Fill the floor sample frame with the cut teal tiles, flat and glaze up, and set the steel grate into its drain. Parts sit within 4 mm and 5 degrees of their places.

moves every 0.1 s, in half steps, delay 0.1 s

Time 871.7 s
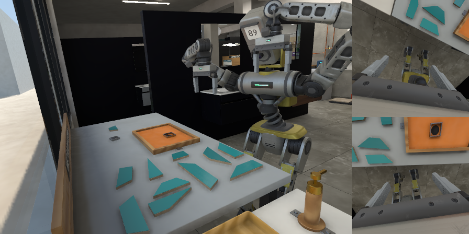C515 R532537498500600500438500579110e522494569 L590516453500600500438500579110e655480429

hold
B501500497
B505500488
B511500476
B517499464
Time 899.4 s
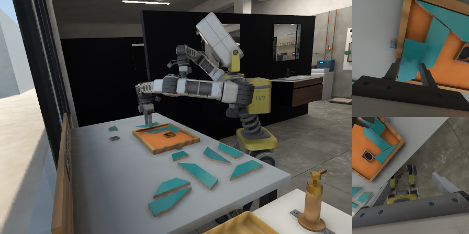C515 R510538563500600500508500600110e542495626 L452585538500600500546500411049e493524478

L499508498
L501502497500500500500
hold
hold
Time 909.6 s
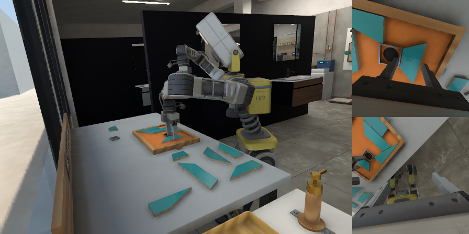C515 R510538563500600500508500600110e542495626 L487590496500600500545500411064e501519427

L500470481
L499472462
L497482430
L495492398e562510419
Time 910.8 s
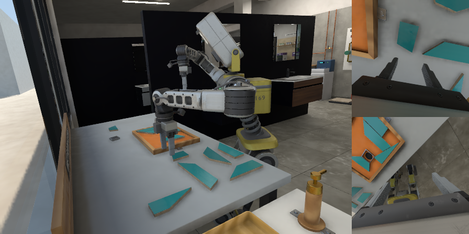C515 R510538563500600500508500600110e542495627 L484583434500600501545501411064e540529392

L493500361
L491500362
L492502364
L492506364
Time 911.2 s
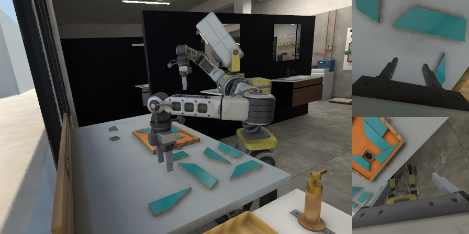C515 R510538563500600500508500600110e542495627 L483583404500600501545501411064e552534389

L493514368
L491522381
L493526409
L494524439
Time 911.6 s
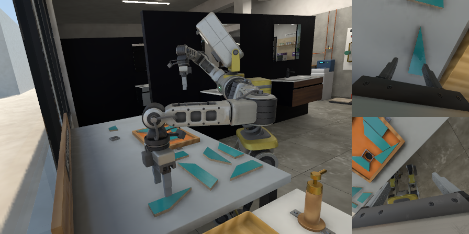C515 R510538562500600500508500600110e542495627 L482587378500600501545501411064e553535388

L495516470
L496508491
hold
hold
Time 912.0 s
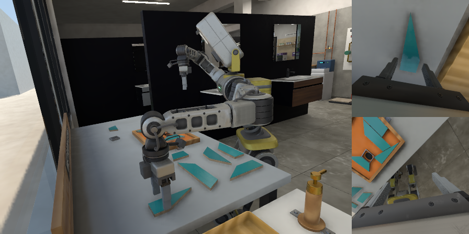C515 R510538563500600500508500600110e542495627 L481590372500600500545500411064e551535389

hold
L500510500
L500518500
L502518499
L499514498500500500493
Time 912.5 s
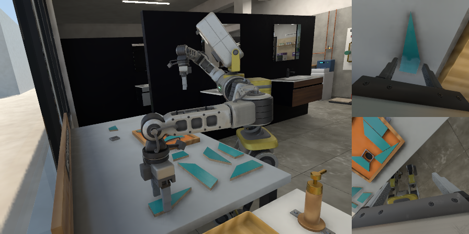C515 R510538563500600500508500600110e542495627 L481592372500600500545500411064e551535389

L500508500
L500504500
hold
L500500500500500500483
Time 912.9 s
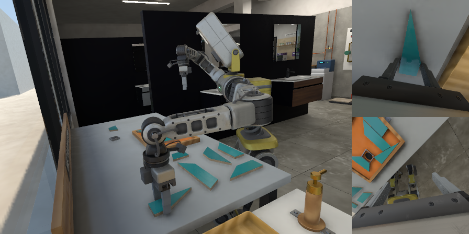C515 R510538563500600500508500600110e542495626 L481594372500600500545500411057e551535389

hold
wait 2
L500498500
L500484500
L500468500
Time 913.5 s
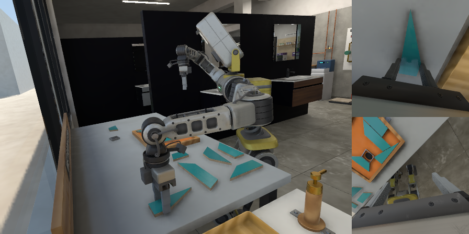C515 R510538563500600500508500600110e542495627 L481594372500600500545500411049e551535389

L499452503
L499444510500504500500
L502454532500512500500
L507472558499518498500
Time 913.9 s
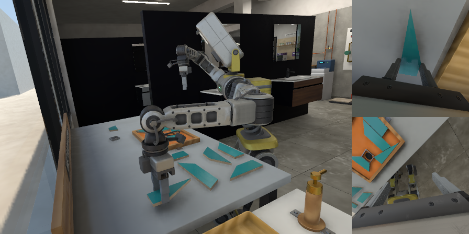C515 R510538562500600500508500600110e542495627 L481585373499600500544500410049e552534389

L510488589501528497500
L511496615502536499500
L512500628502540499500
L513500633502542499500
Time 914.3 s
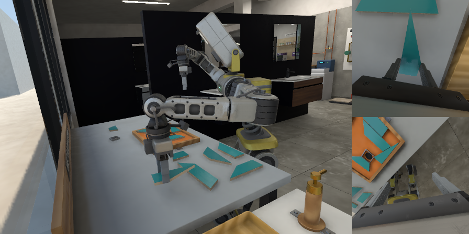C515 R510538562500600500508500600110e542495626 L483581391500600499525499403049e554535388

L513500633502544499500
L513500633502544499500
L514500634502544499500
L514500634502544499500e443480516
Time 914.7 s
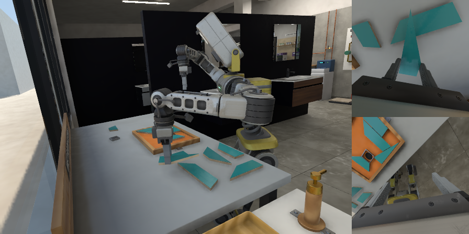C515 R510538562500600500508500600110e542495626 L486581419500600499494499400049e551534389

L514500634503542501500e432472523
L514500634503542501500
L513500633502544499500
L514500634502544499500
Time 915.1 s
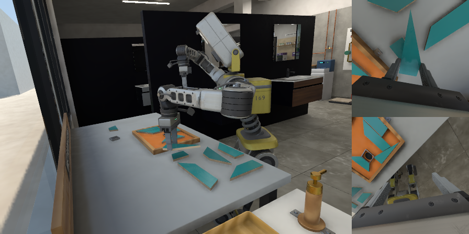C515 R510538563500600500508500600110e542495627 L489581447499600499462499407049e537529393

L514500634502542499500e399470569
L516500633502542499500e400468585
L516500633500542500500e404474594
L516500633502542499500e412482606
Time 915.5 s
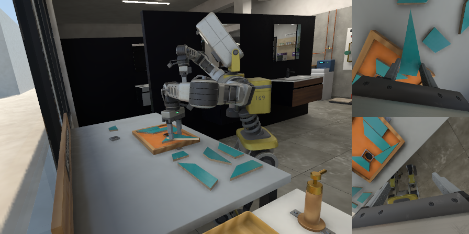C515 R510538562500600500508500600110e542495626 L492581476500600499435499424049e515523408

L517502628502542499500e425484612
L514504615503538501500
L510512589503528501500
L506518561500518500500
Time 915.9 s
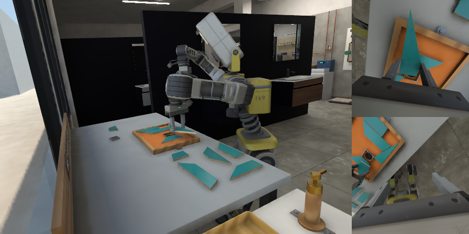C515 R510538563500600500508500600110e542495626 L496582502500600499415500447049e499519431

L502522532500510500500
L500522512
L500516500
L499508498
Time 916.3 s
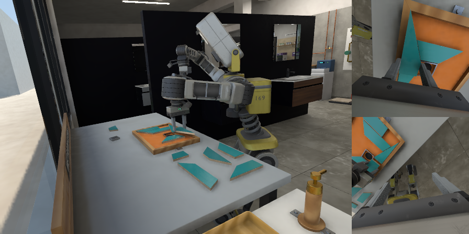C515 R510538563500600500508500600110e542495626 L497586511500600499411500455049e495522440

hold
hold
hold
L500504500
L498508501
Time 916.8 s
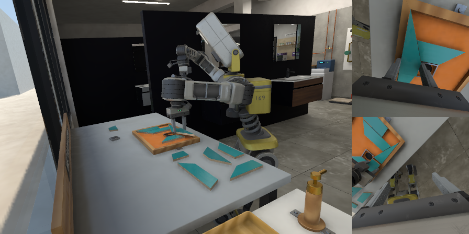C515 R510538563500600500508500600110e542495627 L497587511500600500411500455049e495522439

L499508503
L501506502
L500506500
L500506500
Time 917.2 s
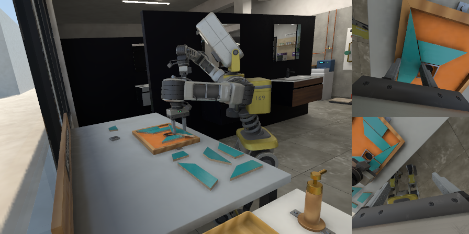C515 R510538563500600500508500600110e542495627 L497589511500600500411500455049e494523440

L500504500
L500502500
hold
hold
L500500500500500500510
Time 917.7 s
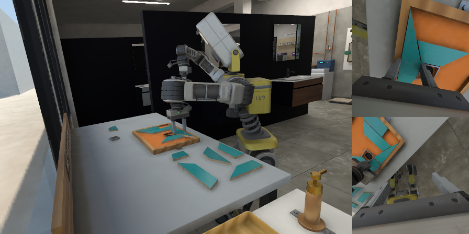C515 R510538563500600500508500600110e542495627 L497590511500600500411500455049e494524440

L500500500500500500506
hold
hold
L500494500500500500509
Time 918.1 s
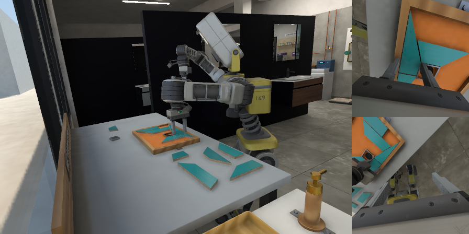C515 R510538563500600500508500600110e542495627 L497590511500600500411500455055e494524440

L500482500
L499472491500494500500
L498468475500482500500
L496476447500462500500e524482446
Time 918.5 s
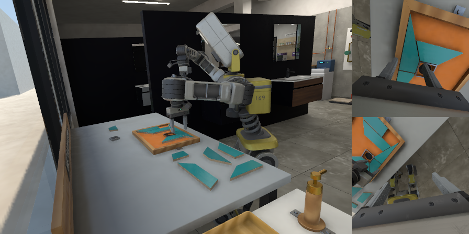C515 R510538563500600500508500600110e542495627 L496586510500600500412500452064e495522439

L494488418500440500500e540486419
L494498392500422500500
L494500377500412500500
L495502372500406500500
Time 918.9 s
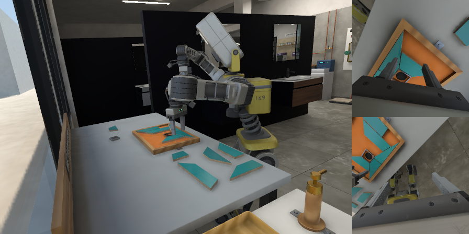C515 R510538563500600500508500600110e542495627 L495583490500600500445500417064e503520422

L496504371499406498500
L497510375497408499500e600524415
L499520381497412499500e601526429
L500526402498426501500e587528447
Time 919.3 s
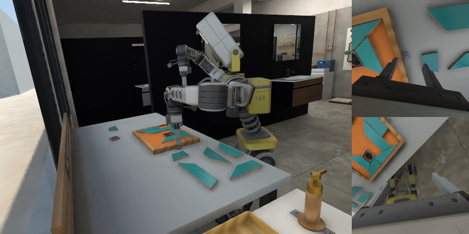C515 R510538562500600500508500600110e542495627 L494585463500600500511500401064e524525400

L501526428500448500500
L500520457499470498500
L498514482497488499500
hold
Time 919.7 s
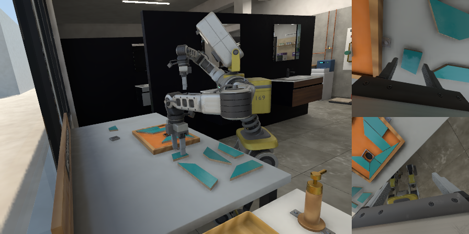C515 R510538562500600500508500600110e542495627 L495590450500600501544500410064e538530392

L500502500500500500500
hold
hold
hold
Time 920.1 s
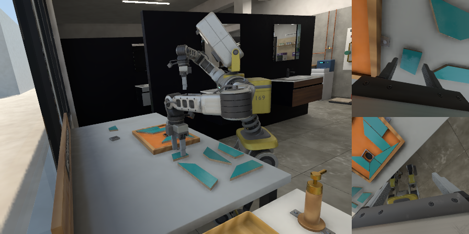C515 R510538563500600500508500600110e542495627 L495590449500600500545500410064e539531392

L500508500
L502516499
L502518499
L500514500500500500493
L500508500
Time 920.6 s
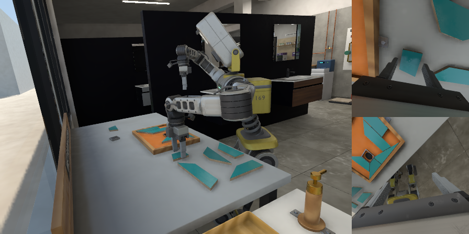C515 R510538563500600500508500600110e542495627 L495593449500600500544500410064e539531392

L500504500
hold
L500500500500500500483
hold
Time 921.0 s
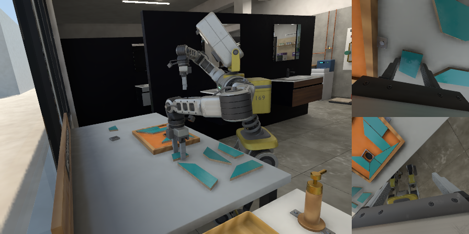C515 R510538563500600500508500600110e542495627 L495594449500600500544500410057e538532392

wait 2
L500498500
L500484500
L500468500
L499452503500496500500
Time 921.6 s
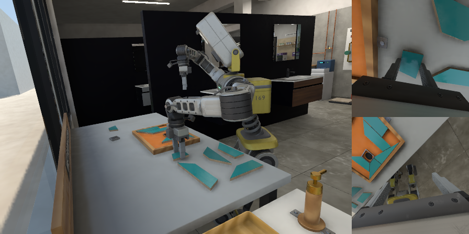C515 R510538562500600500508500600110e542495627 L495593449500600500544500410049e539531392

L498444508500492500500
L493454529500474500500
L489474553500452500500e448468527
L482488579500430500500e425464542
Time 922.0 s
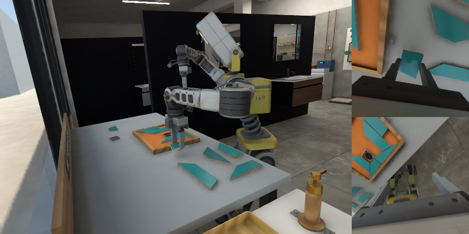C515 R511538562500600500508500600110e542495627 L494583452500600500553500415049e536529393

L477496596500412500500e408466560
L476500609500400500500e402470574
L475500612500396500500e409470584
L476500614502394499500e419470592
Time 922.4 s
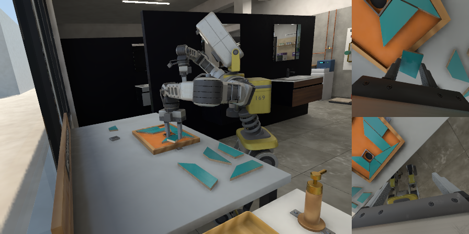C515 R510538562500600500508500600110e542494626 L490581472500600499592500461049e518521406

L474500617501392502500
L473500619501390502500
L474500617501390502500
L474500617502390499500e459480613
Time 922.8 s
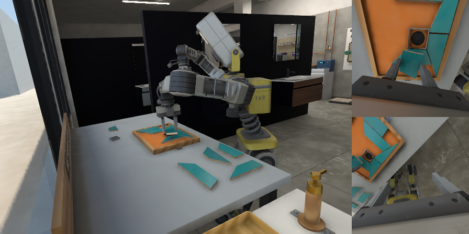C515 R510538563500600500508500600110e542494626 L484581497500600499592500538049e501516428

L474500617502390499500
L473498619501390502500
L474498617501390502500
L474500613501394502500e498498616
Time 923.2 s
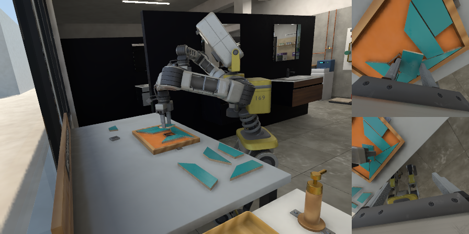C515 R510538563500600500508500600110e542495626 L479581522501600500536500593049e494513453

L475504605500402500500e507502613
L480510583501422502500
L486518555501446502500
L490520528501470502500
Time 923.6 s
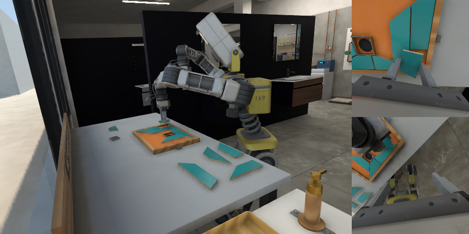C515 R510538563500600500508500600110e542495626 L475583545501600500468501595049e495514477

L495522511500488500500
L498518501
L497510499
hold
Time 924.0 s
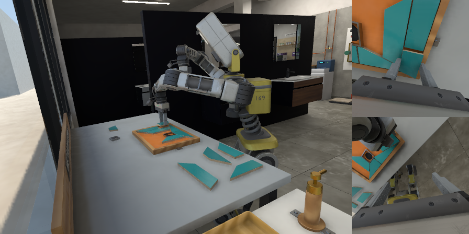C515 R510538563500600500508500600110e542495626 L473587549500600500455500589049e495517481

hold
hold
L499502498
L499506498
L499508498
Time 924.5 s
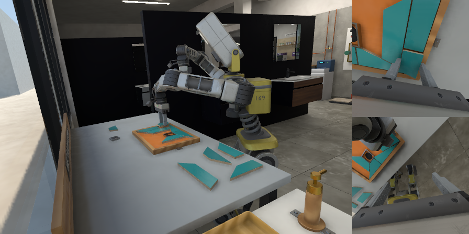C515 R510538563500600500508500600110e542495626 L473588548500600500455500589049e495518481

L500508500
L500508500
L500508500
hold
